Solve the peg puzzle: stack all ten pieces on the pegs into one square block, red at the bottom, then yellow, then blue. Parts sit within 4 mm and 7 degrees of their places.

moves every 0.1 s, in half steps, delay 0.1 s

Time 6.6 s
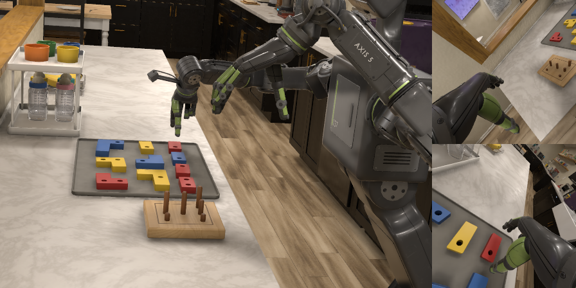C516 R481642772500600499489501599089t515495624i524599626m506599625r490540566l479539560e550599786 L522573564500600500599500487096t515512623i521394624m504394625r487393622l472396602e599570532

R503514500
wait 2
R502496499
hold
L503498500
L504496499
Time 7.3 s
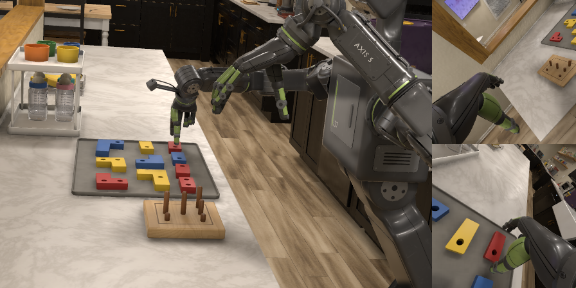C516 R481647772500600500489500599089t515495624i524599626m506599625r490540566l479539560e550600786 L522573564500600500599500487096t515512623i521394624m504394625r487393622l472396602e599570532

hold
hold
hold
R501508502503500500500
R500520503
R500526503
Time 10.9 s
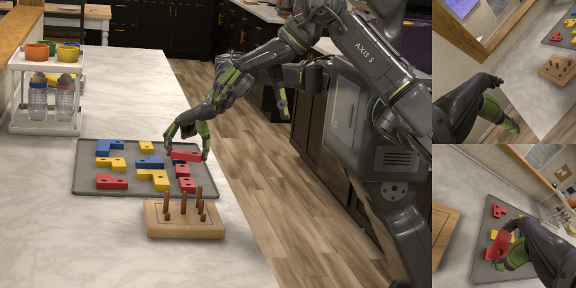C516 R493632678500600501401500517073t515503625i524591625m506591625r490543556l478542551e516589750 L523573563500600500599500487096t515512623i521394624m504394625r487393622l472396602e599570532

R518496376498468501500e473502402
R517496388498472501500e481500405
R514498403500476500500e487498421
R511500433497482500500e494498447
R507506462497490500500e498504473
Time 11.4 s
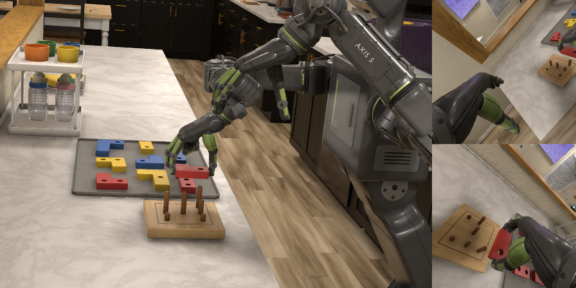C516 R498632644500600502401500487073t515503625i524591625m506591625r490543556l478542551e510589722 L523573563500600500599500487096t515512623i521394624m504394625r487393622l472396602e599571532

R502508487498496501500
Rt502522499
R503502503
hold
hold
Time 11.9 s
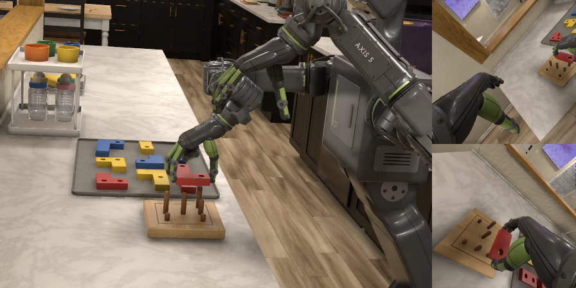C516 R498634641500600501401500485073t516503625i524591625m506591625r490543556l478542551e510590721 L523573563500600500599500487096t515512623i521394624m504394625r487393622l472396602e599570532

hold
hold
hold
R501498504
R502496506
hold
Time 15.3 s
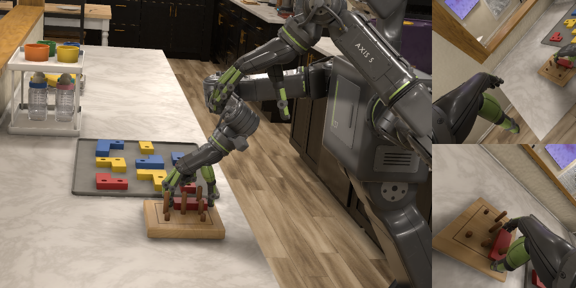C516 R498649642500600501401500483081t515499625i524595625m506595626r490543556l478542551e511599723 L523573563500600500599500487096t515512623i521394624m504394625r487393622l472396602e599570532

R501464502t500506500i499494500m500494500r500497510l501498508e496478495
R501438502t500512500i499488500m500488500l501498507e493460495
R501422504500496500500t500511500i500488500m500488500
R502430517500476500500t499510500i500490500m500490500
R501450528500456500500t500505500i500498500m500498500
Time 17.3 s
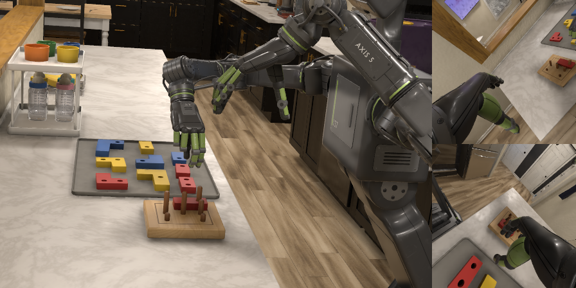C516 R496632672501600500541500409049t515515624i524579626m506579625r490540566l478539560e520593756 L523573563500600500599500487096t515512623i521394624m504394625r487393622l472396602e600570532

R498500541501430502500e483492468
R498500541500430500500e484490469
R498502541500430500500
R498500541501430502500
R500500540501430502500e486476472
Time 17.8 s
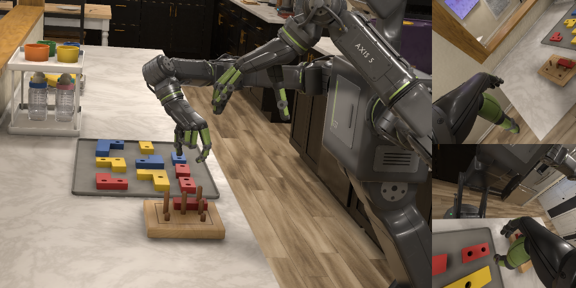C516 R495633682500600500587499452049t515515624i524579626m506579625r490540566l478539560e516592749 L523573563500600500599500487096t515512623i521394624m504394625r487393622l472396602e600571532

R500504540501432502500e489452481
R499512538501436502500e490450482
R499540530500450500500e493468485
R501560520500466500500e494484487
R500560513500482500500e495496488
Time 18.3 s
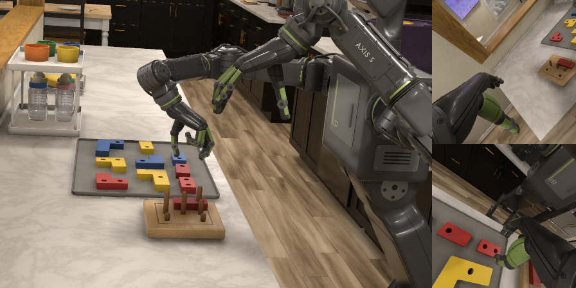C516 R494637691500600500600500508049t515515624i524579626m506579625r490540566l478539560e514583744 L523573563500600500599501487096t515512623i521394624m504394625r487393622l472396602e600570532

R500542506
R501522502
hold
hold
hold
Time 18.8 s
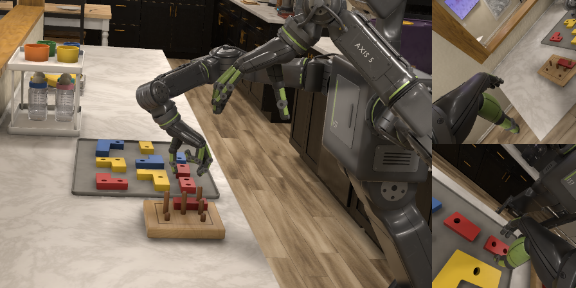C516 R494647693500600500599500516049t515515624i524579626m506579625r490540566l478539560e513584743 L523573563500600500599500487096t515512623i521394624m504394625r487393622l472396602e600570532

R503510503
R503522503
R501528504
R503528503501500502500
R503524503
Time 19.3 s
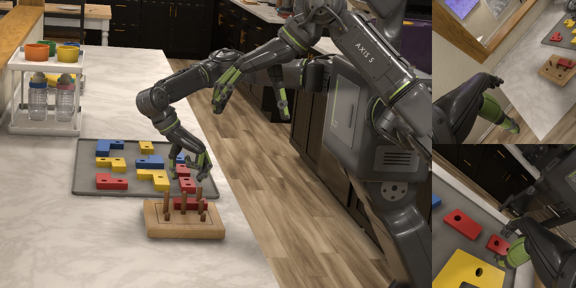C516 R494651693500600500599500515049t515515624i524579626m506579625r490540566l478539560e513586742 L523573563500600500599500487096t515512623i521394624m504394625r487393622l472396602e600570532

R501516502t500507500i500494500m500494500
R501508502t500512500i500488500m500488500
Rt500503500i500499500m500499500
Rt500508498i499497499m500497498r500500499l501500499
Rt501516496i499494498m500494497r500500497l501500497
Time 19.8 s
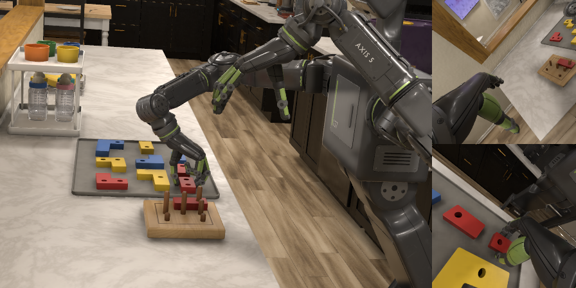C516 R494655693500600500599500515037t515521625i524573626m506573626r490540566l478539560e513588742 L523573563500600500599500487096t515512623i521394624m504394625r487393622l472396602e600570532

Rt502521495i499489498m499490497
R503496503t502519495r500500497l501500497
R503482503t502519495i499489498m500489497r500500497
R501462502r500500497l501500498
R501438502500502500500r500500497l500500498e497466503
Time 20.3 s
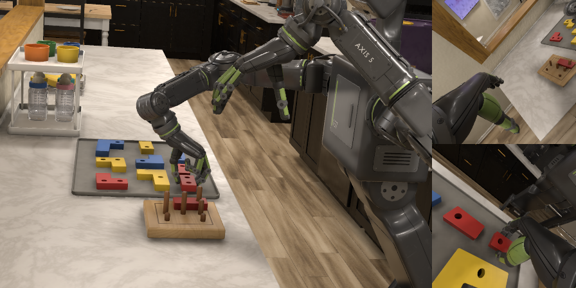C516 R494652693500600500599500515033t515524624i523572625m506572625r490540562l479539556e513587742 L523573563500600500599500487096t515512623i521394624m504394625r487393622l472396602e600570532

R504418499500504500500e500454503
R505414488500520500500t501520495r500501497l500500498
R506424474499538498500
R508456464499554498500
R509482455500564500500r500501499l500501499
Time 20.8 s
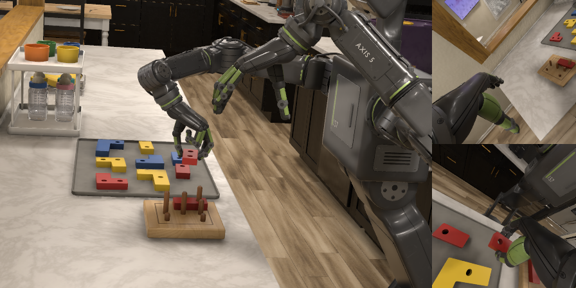C516 R495633688500600500600500496033t515524624i523571625m507572625r490540558l479539553e514578744 L523573563500600500599500487096t515512623i521394624m504394625r487393622l472396602e600570532

R511496451500568500500e507500518
R511498451497568500500e507494518
R509498452497568500500r499501499l500501499
R511498451498568501500
R511494451498568501500
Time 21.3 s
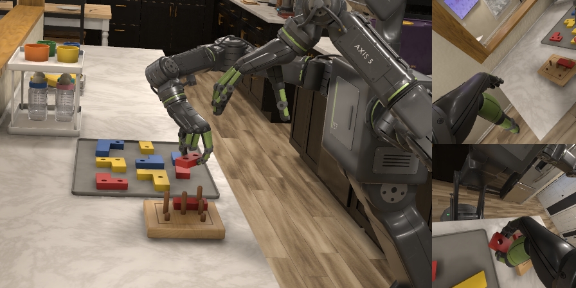C516 R497633675500600501579500438033t515524624i523571625m507572625r490542557l478541551e516578748 L523573563500600500599500487096t515512623i521394624m504394625r487393622l472396602e599571532

R511498451498568501500r500501499l500501500e510488521
R509498452498568501500e509480516
R509496452498568501500e507470508
R511498451497568500500e504466499
R511498451498568501500e502452487
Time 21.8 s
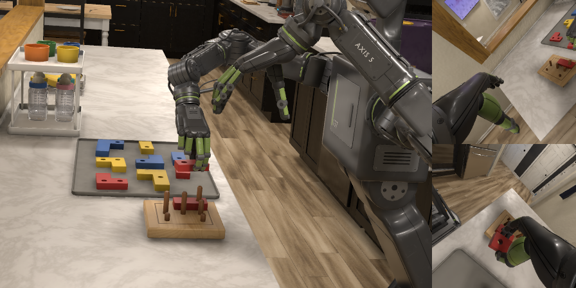C516 R499632662500600501527501404033t515524624i523571625m507572625r490543556l478542551e518573752 L523573563500600500599500487096t515512623i521394624m504394625r487393622l472396602e600570532

R510498454498564501500e501438473
R510496457498560501500e503418455
R509496461498556501500
R510496465500552500500e501444446
R510496465499552498500e492486457
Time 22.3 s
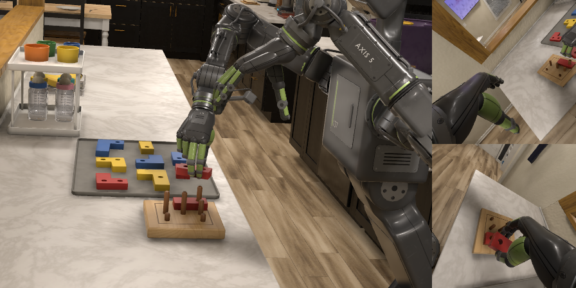C516 R501632649499600501473501404033t515524624i523571625m507572625r490543556l478542551e519555743 L523573563500600500599500487096t515512623i521394624m504394625r487393622l472396602e600571532

R509498461499558498500e479520457
R509498455497566500500e476524442
R508494451497570503500
R511494448498570501500
R511496448498568501500
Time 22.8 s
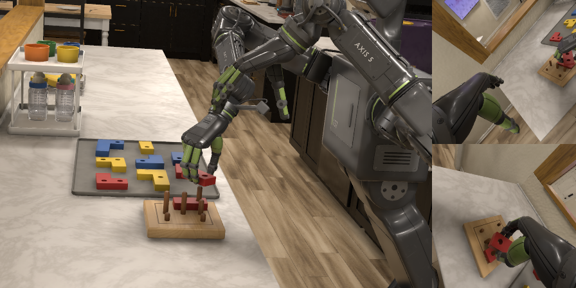C516 R503632638500600501425500434033t515524624i523571625m507572625r490543556l478542551e515556729 L522573563500600500599500487096t515512623i521394624m504394625r487393622l472396602e600570532

R511498451498568501500e504496391
R509504458500562500500e510498396
R508510467500552500500
R506522479499532498500e501528446
R502530493498512501500e490546479
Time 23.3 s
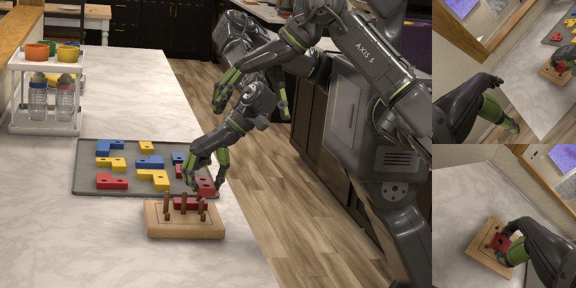C516 R506633625500600501402500482033t515524624i523571625m507572625r490543556l478542551e516556702 L523573563500600500599500487096t515512623i521394624m504394625r487393622l472396602e599570532

R500524503t502520495m499491498e489538496
R501510504500500500500
hold
hold
hold
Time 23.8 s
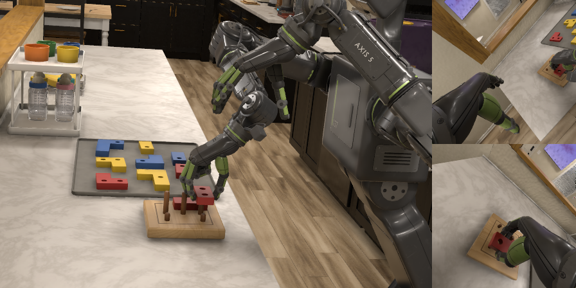C516 R506638625500600501401500484033t515524624i523572625m506572625r490543556l478542551e514562700 L523573563500600500599500487096t515512623i521394624m504394625r487393622l472396602e599570532

hold
R500500506502500499500
R501502507
R502506506502500499500
R503510503
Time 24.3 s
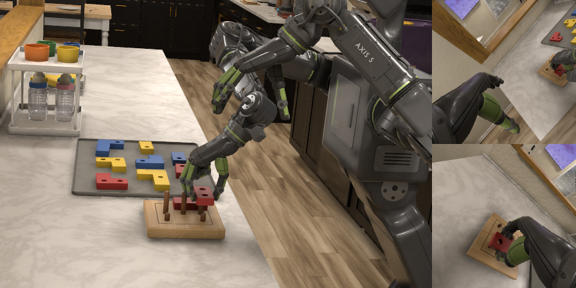C516 R506638625501600502401501484033t515524624i523572625m506572625r490543556l478542551e514563700 L523573563500600500599500487096t515512623i521394624m504394625r487393622l472396602e599570532

R501510502
R501510502
R503514503
R503518503e494526500
R503522503e491542502
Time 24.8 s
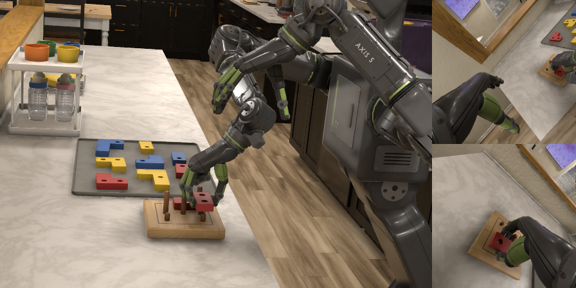C516 R506642626501600502401501484033t515524624i523572625m506572625r490543556l478542551e514565699 L523573563500600500599500487096t515512623i521394624m504394625r487393622l472396602e599570532

R500526503
R501526502
R503520503
R503510503
hold
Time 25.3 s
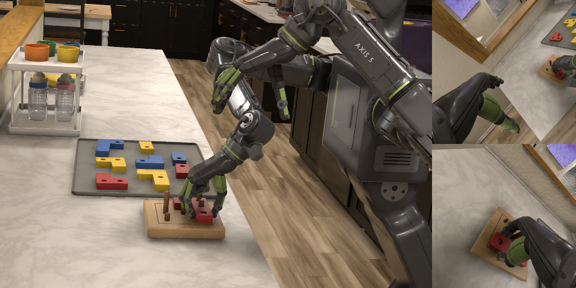C516 R506649626501600502401501484033t515524624i523572625m506572625r490543556l478542551e513572699 L523573563500600500599500487096t515512623i521394624m504394625r487393622l472396602e599570532

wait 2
Rt501510498i500495499m500495499
Rt500501500i500499500m500499500
Rt500498500i500502500m500502500
Rt500496500i500504500m500504500
Ri500504500m500504500
Rt500497500i500502500m500502500r500500501
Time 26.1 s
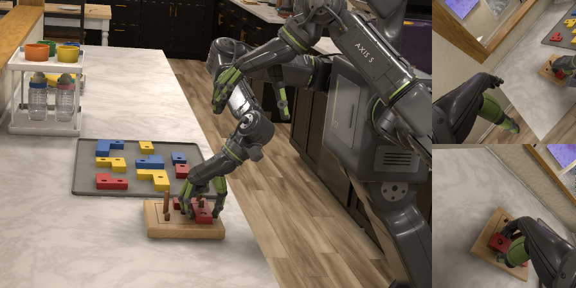C516 R506649626501600502401501484040t515520624i524575625m506575626r490543556l478542551e513573699 L523573563500600500599500487096t515512623i521394624m504394625r487393622l472396602e599570532

Rr500497503l500500503
Rr500498506l501498505
R503490503r500499504l501498506
R503476503r500500503
R501452502r500500502
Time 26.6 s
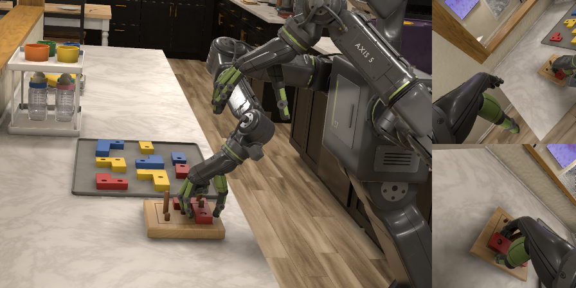C516 R506648626501600502401501484043t515518624i524576625m506576626r490540561l478540557e513572700 L523573563500600500599500487096t515512623i521394624m504394625r487393622l472396602e599570532

R501430502r500500502l500500502
R500426521t500497500i500503500m500503500r500500502e504454526
R496438556r500500502e500456555
R489460591500502500500r500500502l501499501e496470588
R483484615e498486610
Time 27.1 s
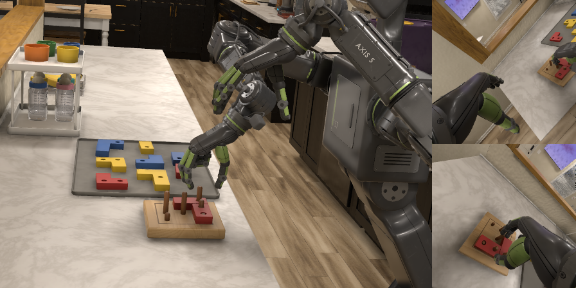C516 R505632633501600502401501484048t515516624i524578625m506579626r490540565l478540559e513563707 L523573563500600500599501487096t515512623i521394624m504394625r487393622l472396602e599570532

R479500626500502500500r500500501e504498621
R481502628498504501500e515500624
R484502625e527500622
R484500625500504500500
R482500626
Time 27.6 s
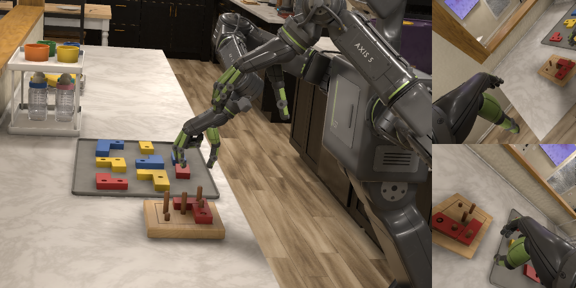C516 R499632666500600501401500487049t515515624i524579625m506579626r490540566l479539560e516561740 L523573563500600500599500487096t515512623i521394624m504394625r487393622l472396602e599570532

R481502628500502500500
R481502628500502500500e575520617
R482502626500504500500e584522607
R482506624e592532600
R483514618500504500500e590538583
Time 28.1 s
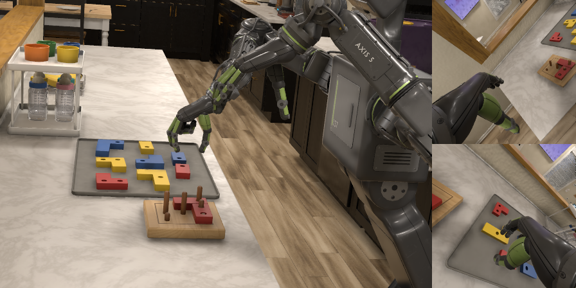C516 R493633699500600500401500490049t515515624i524579625m506579626r490540566l479539560e533566773 L523573564500600500599500487096t515512623i521394624m504394625r487393622l472396602e600570532

R486530597e574536561
R491554563e543532534
R495562534e516524515
R498552513e497514500
R501530502
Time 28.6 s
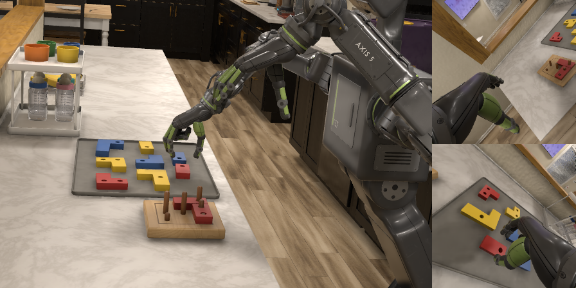C516 R490644718501600500400501491049t515515624i524579625m506579626r490540566l479539560e549575787 L523572564500600500599500487096t515512623i521394624m504394625r487393622l472396602e599570532

R503510500
hold
hold
hold
hold
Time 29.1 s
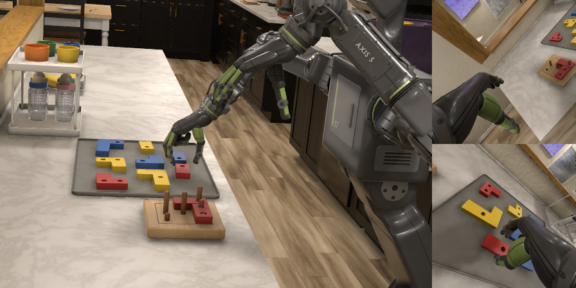C516 R491647717501600500400501491049t515515624i524579625m506579626r490540566l479539560e548576786 L523573564500600500599500487096t515512623i521394624m504394625r487393622l472396602e599570532

hold
R500500497
hold
hold
hold
R503508503500500503500
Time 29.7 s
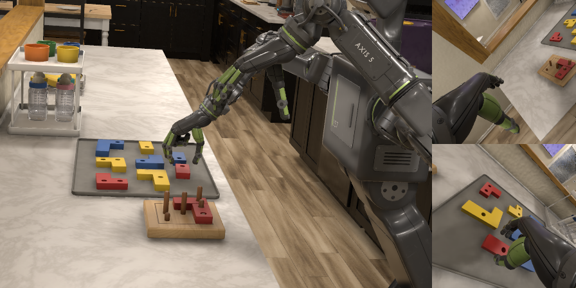C516 R490647717501600500400501491049t515515624i524579625m506579626r490540566l479539560e548576786 L523573563500600500599500487096t515512623i521394624m504394625r487393622l472396602e599570532

R501518504
R503524503
R501524502
R501522502
R501514502t500506500i500494500m500494500
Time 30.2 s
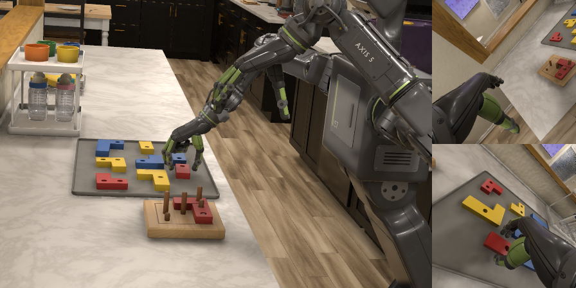C516 R490653718500600500400500491049t515515624i524579625m506579626r490540566l479539560e547578786 L523573564500600500599500487096t515512623i521394624m504394625r487393622l472396602e599570532

R503506500t500512500i500488500m500488500
Rt500501500i500498500m500497500
Rt501506499i500498499m500497499r500500499l500500499
Rt501515497i499495499m500495498r500500497l500500497
Rt502523494i499489497m499489496
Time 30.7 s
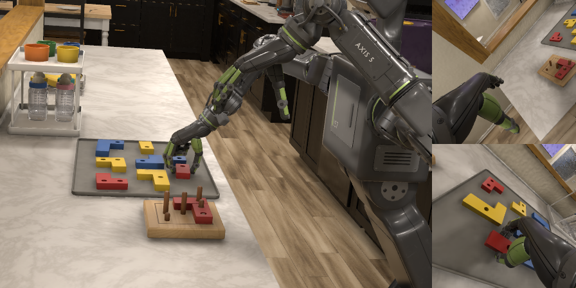C516 R490655718500600500400500491035t515522624i524572625m507572625r490540565l479539559e546579785 L523573564500600500599500487096t515512623i521394624m504394625r487393622l472396602e599570532

R500496500i499489498r500500497l501500497
R501482502i499488498m499488497r500500497l501501497
R503464500m500489497
R504438499r500500497l500500498
R503418495500498500500l500500498
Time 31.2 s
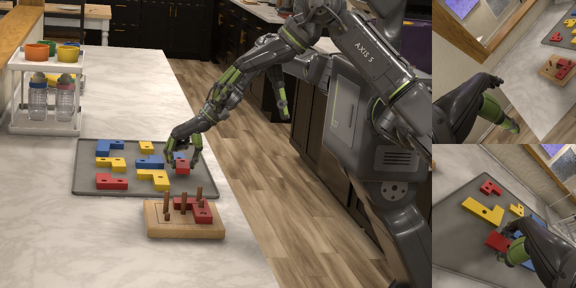C516 R490650717499600500400499491033t515524624i524571625m506571625r490540560l479540555e547578786 L523573564500600500599500487096t515512623i521394624m504394625r487393622l472396602e599570532

R504414470500484500500r500501497l500500498e500468497
R505426438500468500500e476462478
R501454404500454500500l500501498e449462459
R500480381500444500500e433468447
R501494372500438500500r500501499l500501499e427470434
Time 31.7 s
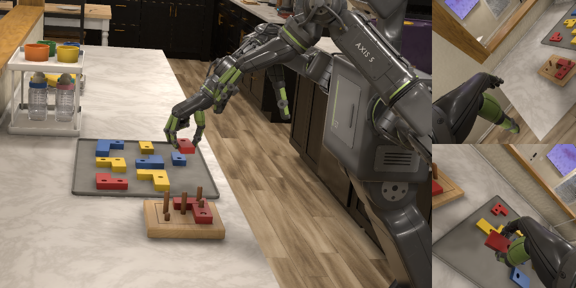C516 R490632702499600500406499465033t515523624i524571625m507571625r490541557l479540552e544570783 L523573564500600500599500487096t515512623i521394624m504394625r487393622l472396602e599571532

R502496374501438502500
R503496375501438502500
R505494374500438500500r499501499l500501500
R504496373499438498500
R501496372498438501500e443500401
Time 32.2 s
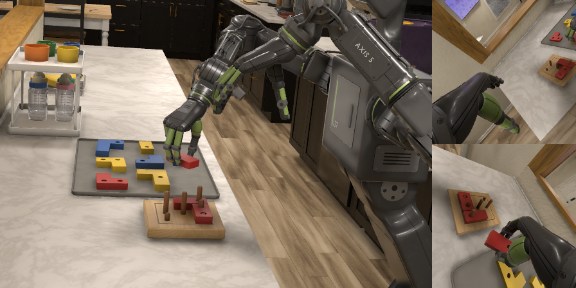C516 R491632668500600501440501420033t515523624i524571625m507571625r490542556l478542551e525564762 L523573563500600500599500487096t515512623i521394624m504394625r487393622l472396602e599570532

R501496372498438501500e448512394
R501496375498438501500e453532390
R501496375500438500500e459552385
R502498380498440501500e468558377
R504512404498450501500e481556392
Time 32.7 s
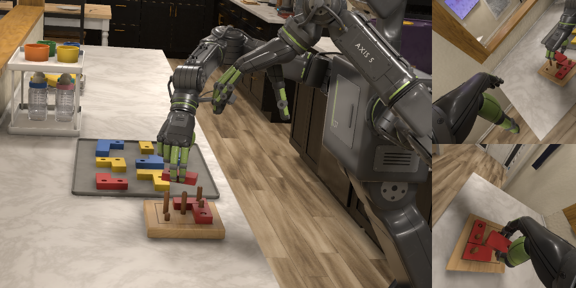C516 R491631633500600501493501400033t515523624i524571625m507571625r490542556l478542551e512569733 L523573563500600500599500487096t515512623i521394624m504394625r487393622l472396602e600570532

R503528434498464501500e492548417
R501536467498480501500e498536452
R501534492
R501522504
R501508504
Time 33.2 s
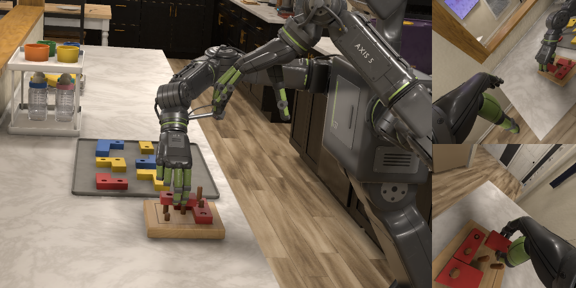C516 R491639620500600500516500401033t515524624i524571625m507571625r490542556l478542551e510580715 L523573563500600500599500487096t515512623i521394624m504394625r487393622l472396602e599571532

hold
hold
R501498502
hold
hold
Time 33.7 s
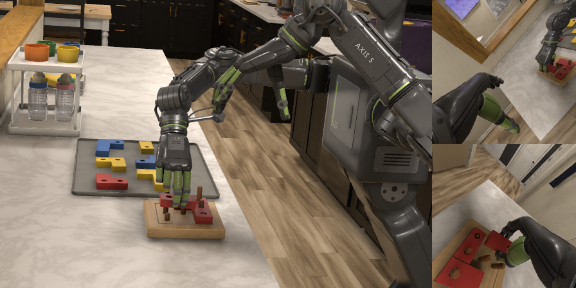C516 R491640620499600500516500401033t515524624i524571625m507571625r490542556l478542551e510581715 L523573563500600500599500487096t515512623i521394624m504394625r487393622l472396602e599571532

hold
R502498506
hold
R504496505
hold
hold
